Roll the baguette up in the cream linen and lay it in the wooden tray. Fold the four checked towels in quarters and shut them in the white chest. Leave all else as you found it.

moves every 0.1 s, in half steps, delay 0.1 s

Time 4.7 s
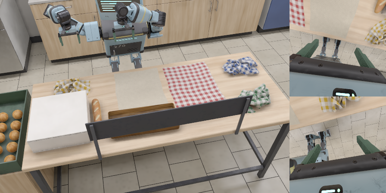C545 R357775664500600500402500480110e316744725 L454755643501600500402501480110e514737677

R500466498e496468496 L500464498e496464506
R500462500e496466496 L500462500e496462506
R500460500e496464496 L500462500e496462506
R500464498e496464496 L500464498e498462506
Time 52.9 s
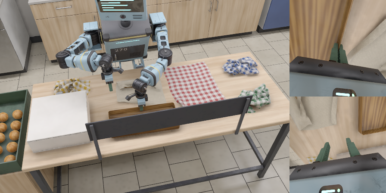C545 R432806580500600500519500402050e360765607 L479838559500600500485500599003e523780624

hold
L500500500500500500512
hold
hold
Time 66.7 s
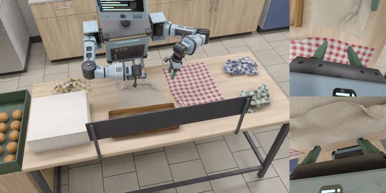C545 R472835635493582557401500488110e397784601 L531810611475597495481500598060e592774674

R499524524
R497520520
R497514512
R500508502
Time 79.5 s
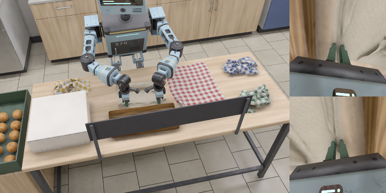C545 R456844576500600500509500400006e393784620 L509843580500600499488501599006e544784649

R500502500500500500495 L502504500500500500495
hold
hold
hold
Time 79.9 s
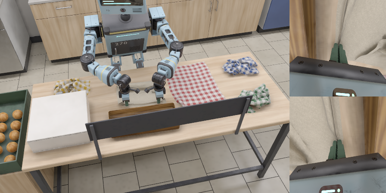C545 R457844576500600500509500400002e393784620 L509843579500600499488501599002e544784649

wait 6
R500494500 L500496502
R500484504500498500500e496486498 L500486506
R500470506e492478498 L500472508e510478501
R497462510500496500500 L499462512
R497460512 L497456514
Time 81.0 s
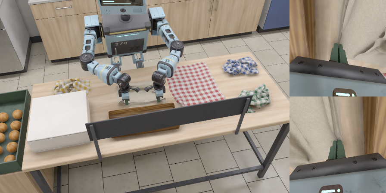C545 R456841577500600500510500400002e392781620 L509841580500600500488500599002e545782650

R497462514 L497458516
R499464518500498500500 L497460520
R497466524 L495462526500500500500
R494466530498500500500 L492464536498500498500
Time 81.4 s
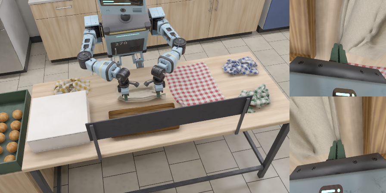C545 R456833579500600500512500401002e389777620 L508832583500600499488501599002e549777651

R494468534 L494462542
R494472536498500500500 L494464542498500500500
R496474534 L494470540
R497480526e482484503 L494478530500500500500
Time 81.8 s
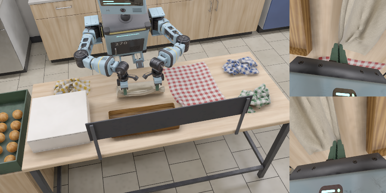C545 R455825587500600498512498401002e383774620 L507823592501600497488503599002e555774654

R497488518500500498500 L497484520498500500500
R500496508 L497492510
R500498502500500500500 L500498502500500500500
hold
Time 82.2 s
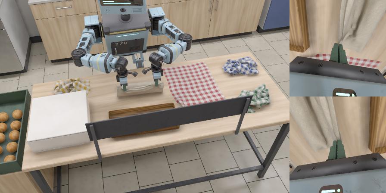C545 R454822591501600497512497401002e381772620 L506819597500600496488504599002e559773656

hold
hold
hold
R500498506498500500500 L498498508498500500500
R497496514496500500500 L497494518496500500500
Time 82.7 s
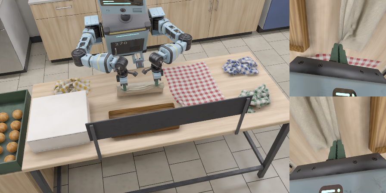C545 R454822591501600497512497401002e381772620 L506819597501600497488504599002e559773656

R497490526494500500500 L496490530496500498500e521488515
R494488534 L494486540496500498500
R492488540496500500500 L492484546496500500500
R494488544496500498500 L491484550496500500500
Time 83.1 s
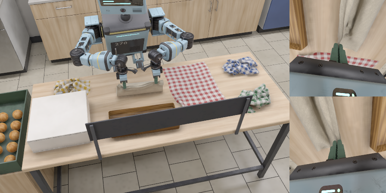C545 R453820596501600493512493401002e378771621 L505817603502600493488507599002e562771659

R494490544496500498500 L491488550496500498500
R494494540496500500500 L492492546496500500500
R494498536 L494498540496500500500
R496502532496500500500 L494504536
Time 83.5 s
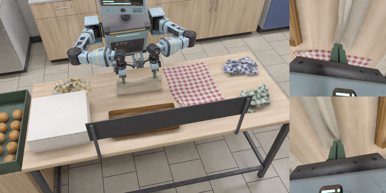C545 R452818605502599490512489401002e374771622 L503815613502599489488511599002e567770662

R496506530 L494508534498500498500
R496510530496500500500e492498502 L494510534496500498500
R494510528496500500500e492496502 L494512534494500500500e513498513
R494510528496500500500 L496514532496500500500
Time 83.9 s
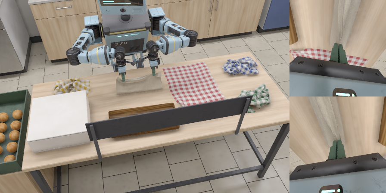C545 R451819612503599487512487402002e372771622 L502816621503599487488513598002e569771664

R496512528496500500500 L496514532496500500500
R497516526496500500500 L494518530496500500500
R497514524496500498500 L496518528496500500500
R497514524496500498500 L496518528496500498500
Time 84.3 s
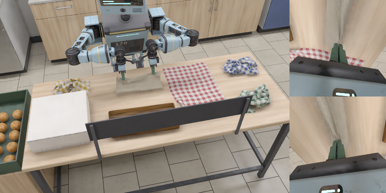C545 R450822617503599483512483402002e371771622 L501819628503599483488517598002e572771666

R497516524496500500500 L497518526496500498500
R497516522496498500500 L497520526496500500500
R499518522496498500500 L497524526496500500500
R497520522496500500500 L497526526496500500500
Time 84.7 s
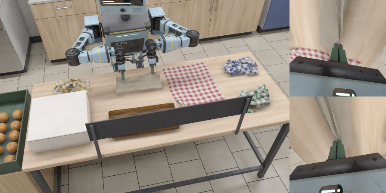C545 R449825622504598480512480403002e370773622 L500823634504598480488520597002e573774668

R497522520494500500500 L497526524494500498500
R497520518 L499526520
R499520516496500500500 L497524516496500500500
R499520512496500498500 L497524514496500500500
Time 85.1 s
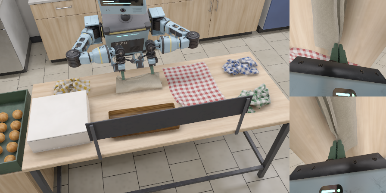C545 R449829626504597477512477404002e370776622 L500828639505597477488524596002e574777668

R498520508 L499524510
R498520506 L500522508
R500520504 L500520506
R500518504 L500518506
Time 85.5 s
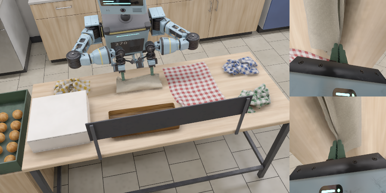C545 R449833629506597475512475404002e370778622 L499833641505597475488525596002e574780669

R498514502 L498514502
R498510502 L498510502
R500506502 L500506502
Re504494500
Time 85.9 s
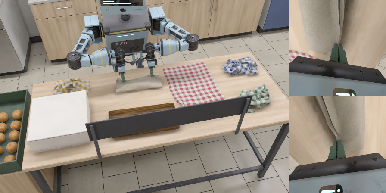C545 R448837629506597475512475404002e370780623 L499837642505597475488525596002e574782669

hold
hold
hold
R500502500 L500502500
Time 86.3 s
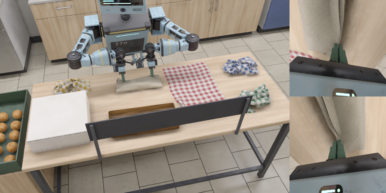C545 R448837630506597475512475404002e370780623 L499838642505597475488525596002e574782669

R500506502 L500506502
R498512506 L500510506
R497514510 L499512510
R499512510 L499512510
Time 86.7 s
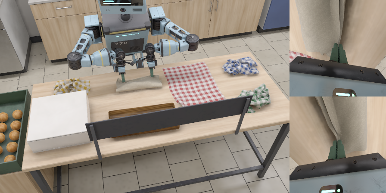C545 R448839631506597475512475404002e370781623 L499839643505597475488525596002e574783669

R499510510500500502510 L499510510498500500510
R499506510498502502509 L499504510500500500509
R499502510498500500512 L499502510500500500518
R499500512500500500500 L497500512e496492496
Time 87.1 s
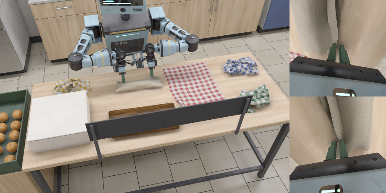C545 R448841633505596474511474404012e371782622 L499841645505597475488526596014e574784669

R497500512 L497500514e496492496
R497496514 L499496514e500498500
R497494514 L499494514
R497492514 L499492514
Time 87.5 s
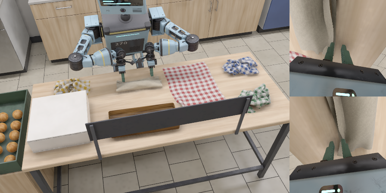C545 R448840636505597474511474404022e372782622 L499840648505597474488526596022e574784669

R497488512 L499488512
R499480510504500500500 L502482508504500500500
R500474508506500500500 L504476504506500500500
R496466506508500500500 L508466504508500500500
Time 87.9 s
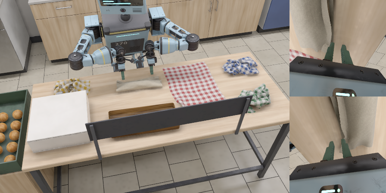C545 R447837638505597476511476404022e372781622 L499837651505597476488524596022e574782669

R496462504508500502500 L508460504508500502500
R496462502508500502500 L508460504508500502500
R498464502508500502513e496474500 L512462503508500502507
R504468496508500500500e500476500 L518464499508500506500
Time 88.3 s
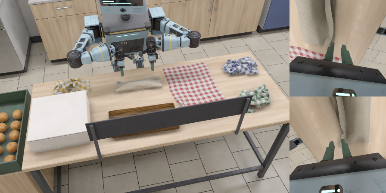C545 R446829639504598482512481402023e371777622 L501829652503598482488519598022e576777671

R511472491508500500519 L526464495505498510510
R519474481508500500500 L541464490505498512500
R525474473508500502513 L553464483505498512507
R532476468506500502500 L561464477505498514500
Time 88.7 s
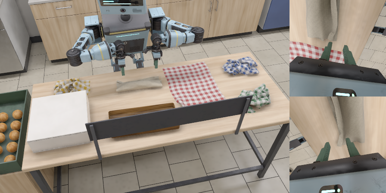C545 R448823637503599487512487402048e372773622 L507822650497599486486514598034e583774679

R534476462506500500513 L568464474505498514506
R536478460508500500500 L570466472505498512500
R534478460508500502513 L568468474505498512507e521488553
R532482464506500502500 L561472475505498512500
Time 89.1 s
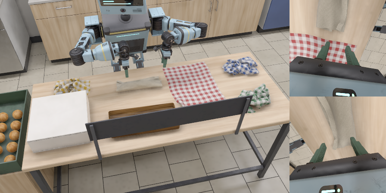C545 R457817628501600494512494401081e378771621 L523813644486599490484507598054e591773694

R528486469506500500513 L553476479505498512506
R519492479506500500500 L537484484505498512500
R513494487506500500500 L523488489505496512500
R506498494504500500500 L510496495504498508500
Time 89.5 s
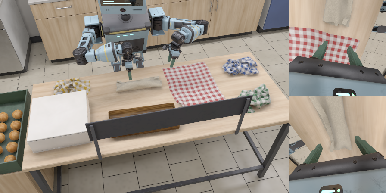C545 R462815622500600499512499401100e384770620 L533808640477597494482502598060e594772702

R502500498
hold
hold
hold
R508506500500500500497
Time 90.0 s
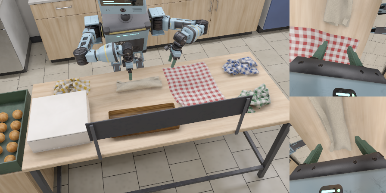C545 R462815622500600500512500401100e385770620 L534808639474597495481500598060e594772702

R514514499500498500493
R524526497
R530536498500498500497
R534542498500498500500
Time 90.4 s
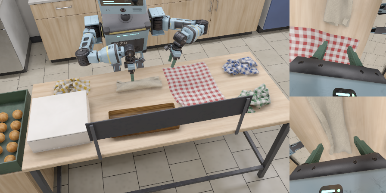C545 R465818621500600500513500401093e388771620 L534808639474597495481500598060e594772702

R534546498500498500496
R528544498500496500500e526516501
R518540499
R508536498
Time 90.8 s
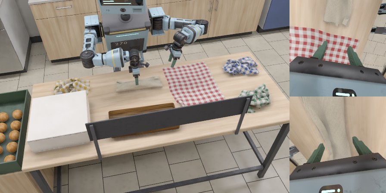C545 R473828621500600501516501401086e394776620 L534808639474597495481500598060e594772702

R502536498
R500534500
R500534500
R500532500
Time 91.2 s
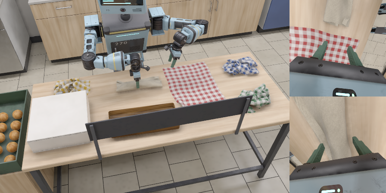C545 R473836621500600500516500401086e395780620 L534808639474597495481500598060e594772702

R500528500
R500520500
R500514500
hold
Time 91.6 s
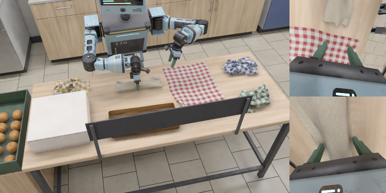C545 R474841621500600500516500401086e395784620 L534808639474597495481500598060e594772702

R500502500
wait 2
R500500500500500500497
hold
R500500500500500500497
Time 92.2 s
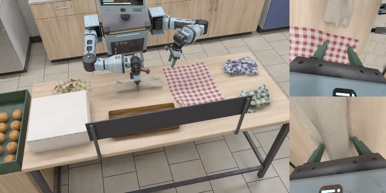C545 R474842621500600500516500401086e395784621 L534808639474597495481500598060e594772702

hold
R500500500500500500497
hold
R500500500500500500497
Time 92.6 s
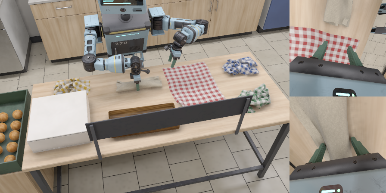C545 R474842621500600500516500401078e395784621 L534808639474597495481500598060e594772702

hold
R500500500500500500497
hold
R500500500500500500497
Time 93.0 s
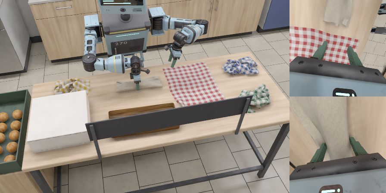C545 R474842621500600500516500401072e395784621 L534808639474597495481500598060e594772702

hold
R500500500500500500497
hold
R500500500500500500497
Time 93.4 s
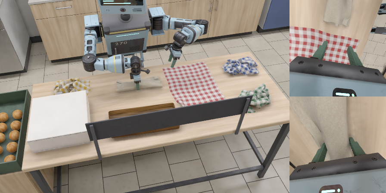C545 R474842621500600500516500401066e395784621 L534808639474597495481500598060e594772702

hold
R500500500500500500497
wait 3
R500494500
R500486498
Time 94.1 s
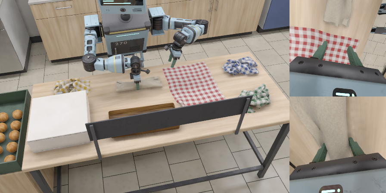C545 R474842621500600500516500401063e395784621 L534808639474597495481500598060e594772702

R500476498
R500472496
R502468496
R502468496e500478498
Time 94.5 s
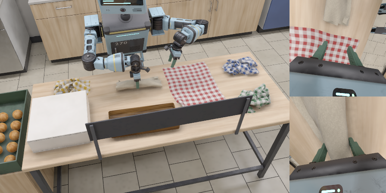C545 R474838620500600500516500401063e395782620 L534808639474597495481500598060e594772702

R500474498e498480498
R500482498e502486498
hold
hold
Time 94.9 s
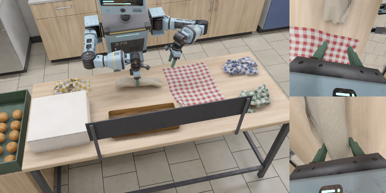C545 R474832620500600500516500401063e395778620 L534808639474597495481500598060e594772702

hold
hold
hold
hold
R498490496498500500500
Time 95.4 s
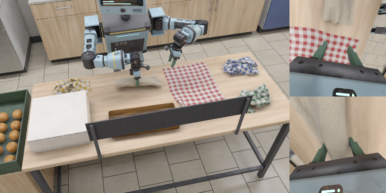C545 R474832620500600500516500401063e396778620 L534808639474597495481500598060e594773702

R499480488496500500500
R497468478496500498500
R496458472496500498500
R496452468496500500500
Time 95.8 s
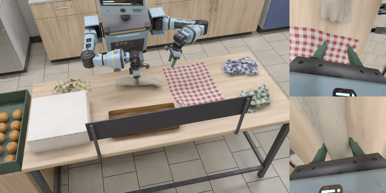C545 R473827616501600498516498401063e395776620 L534808639474597495481500598060e594773702

R496448466496500500500
R496448468496500500500
R494452470496500500500
R495466478496500500500
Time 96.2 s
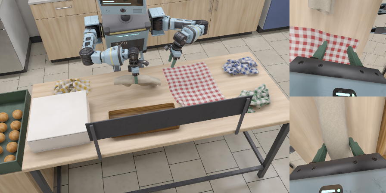C545 R472816609501600495516495401063e394770620 L534808639474597495481500598060e594773702

R499478484496500498500
R498488492
hold
hold
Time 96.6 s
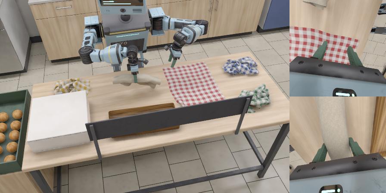C545 R472812606502600493516493401063e394768620 L534808639474597495481500598060e594773702

hold
hold
hold
B501500500
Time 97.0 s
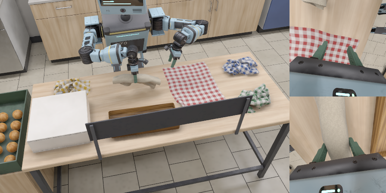C545 R472812606502600493516493401063e394768620 L534808639474597495481500598060e594773702

B503500500
L500500500 B504500500
B506500500
B507500500
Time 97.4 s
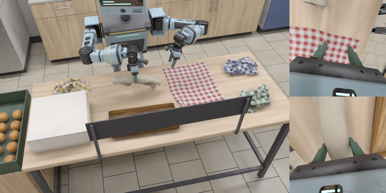C545 R472812605502600493516493401063e394768619 L534808638474597495481500598060e594773701

B508500500
B509500500
B510500500
B510500500
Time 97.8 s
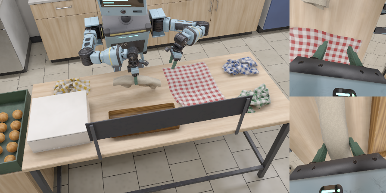C545 R473812601502600493516493401063e395768616 L535808634474597495481500598060e595773698

B510500500
B510500500
B510500500
B509500500
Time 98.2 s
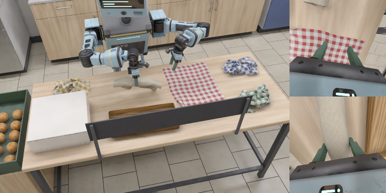C545 R473812597502600493516493401063e396768611 L535808630474597495481500598060e596773694

B508499500
B507499500
B506500500
B504500500
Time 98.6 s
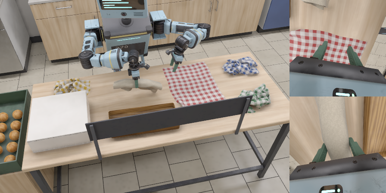C545 R474812594502600493516493401063e396768608 L536808627474597495481500598060e596773690

B503500500
hold
hold
B502500500
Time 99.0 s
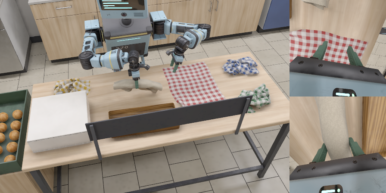C545 R474812593502600493516493401063e396768606 L536808625474597495481500598060e597773689

B504500500
B506500500
B507500500
B508500500
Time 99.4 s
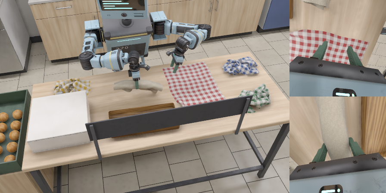C545 R474812591502600493516493401063e397768605 L536808624474597495481500598060e597773687

B508500500
B509500500
B510500500
B510500500
